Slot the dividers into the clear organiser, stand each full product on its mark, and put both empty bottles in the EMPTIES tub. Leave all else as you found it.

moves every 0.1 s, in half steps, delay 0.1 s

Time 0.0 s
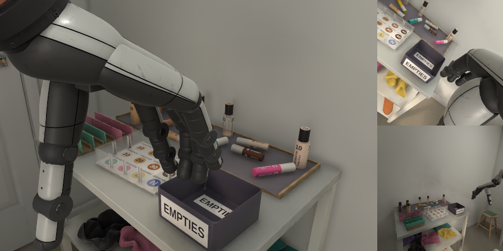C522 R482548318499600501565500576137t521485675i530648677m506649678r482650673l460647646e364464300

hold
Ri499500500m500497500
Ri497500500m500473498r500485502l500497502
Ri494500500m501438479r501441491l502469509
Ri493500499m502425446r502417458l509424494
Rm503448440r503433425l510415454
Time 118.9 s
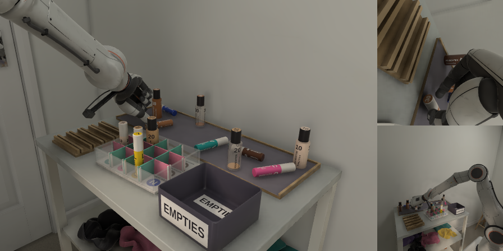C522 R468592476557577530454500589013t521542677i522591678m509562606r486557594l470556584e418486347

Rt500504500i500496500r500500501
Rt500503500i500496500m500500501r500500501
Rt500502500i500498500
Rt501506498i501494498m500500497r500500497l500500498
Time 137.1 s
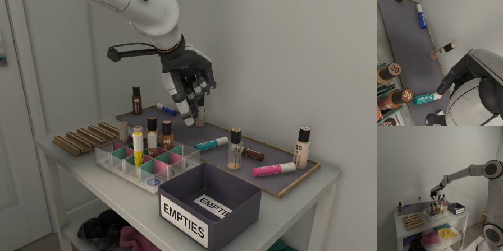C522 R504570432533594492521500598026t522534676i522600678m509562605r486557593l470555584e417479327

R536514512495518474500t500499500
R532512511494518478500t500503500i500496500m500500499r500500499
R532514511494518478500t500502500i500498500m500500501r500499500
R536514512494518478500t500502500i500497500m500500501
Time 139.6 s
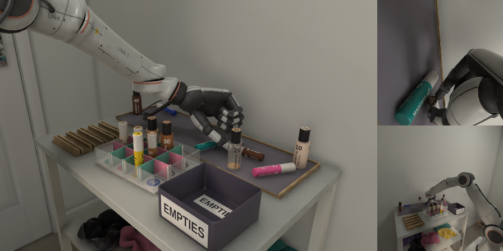C522 R531594438559564451564500577009t521546676i522589677m509562605r486557594l470556584e431498362

Rt501504499i501495499m500500499r500500499
Rt500501500i500499500m500501500r500500501
Rt500502500i500499500r499500500
Rt500506499i500495499m500500498r500500498l501500498
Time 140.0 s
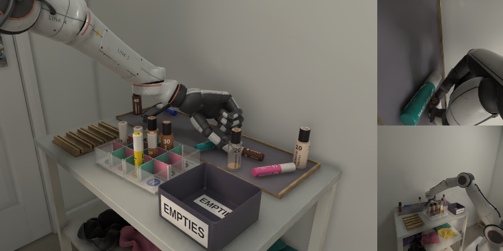C522 R531594438559564451564500577008t521546677i522588678m509562605r486557594l470556584e431498362

Rt501511497i501489497m500499495r500500496l501501496
Rt501511497i501488497r500500496
Rt501512497i502488497m500500495r500500496l501501496
Rm500500495r500500496l501501497
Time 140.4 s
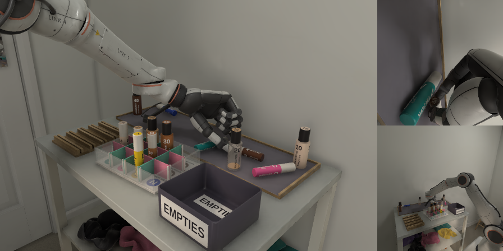C522 R531594438559564451564500577005t521547676i522586678m509562599r486557588l470557579e431498362

Rr500501496l500501497
Rm500500496r500501496l500501497
Rm500500496r500501496l500501497
hold
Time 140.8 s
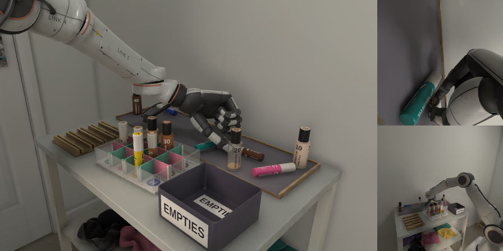C522 R531594438559564451564500577005t521548677i522586678m509562594r486558583l470558575e431498362

R501490498m500500496r500501497l500501497
R501480498
R499464497m500501497r499502498
R499450497
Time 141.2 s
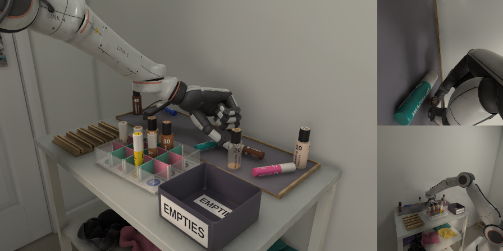C522 R531590438559564451564500577006t521548677i522586678m509563590r486559581l469559573e430497361

R497436497501500503500
R498426495503500503500m500501499r500502499
R495422491504500506500
R493420491506500507500
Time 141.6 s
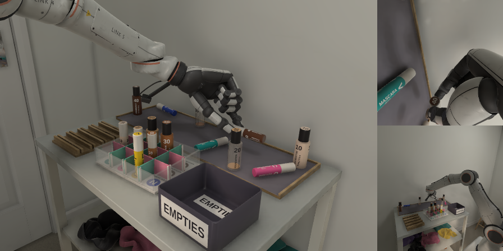C522 R530575438558566452564500577006t521548677i522586678m509564589r486561580l469559572e428492355

R488418487510500513500
R482420480514500519500
R476432473519500523500
R471452469522502526500
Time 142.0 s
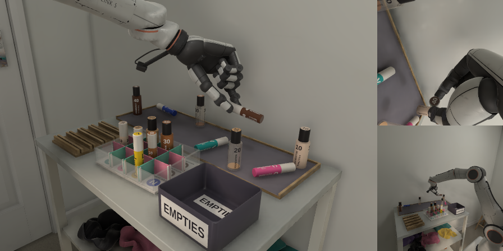C522 R524559434547580462564499577006t521548677i522586678m509564589r486561580l469559572e424486345

R472470467521502528500
R473476470520500530500
R473478470522500530500
R472480467524500531500
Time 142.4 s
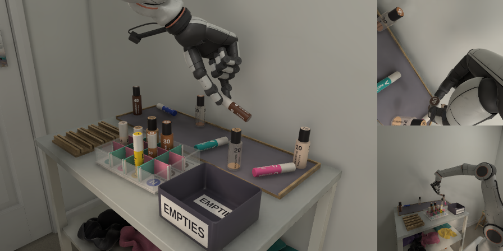C522 R518555429531591474564500577006t521548677i522586678m509564589r486561580l469559572e420482334

R472480467523500529500
R471482469523502529500
R471482469522502530500
R472482467522500530500
